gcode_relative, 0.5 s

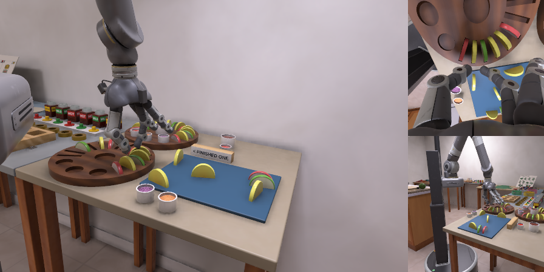R 350 -281 99, 6 -8 -99, 55 -83 10, 17, tips 0 -21 176, 30 117 164, 0 19 179, -30 121 160. Base. Camera -326 -196 333, 88 -38 -29, -38 -92 7

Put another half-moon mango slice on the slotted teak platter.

G91 G1 X-59.7 Y-41.1 Z-16.0 A-0.3 B-0.3 C-1.7 S16.9
